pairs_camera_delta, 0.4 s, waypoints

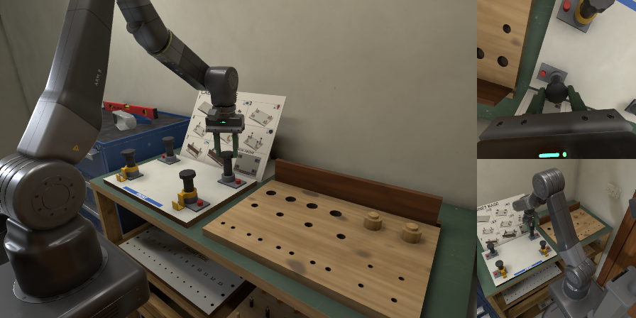R -36 -18 918, 4 93 37, -97 -5 22, 44. Base. Camera 443, -4 -93 -37

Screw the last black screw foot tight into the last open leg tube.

position x=+0 y=+0 z=+0 rotation rx=-0.1 ry=-0.9 rz=-0.3 grip=+15 | base forward=+0 left=+0 turn_left=+0.0
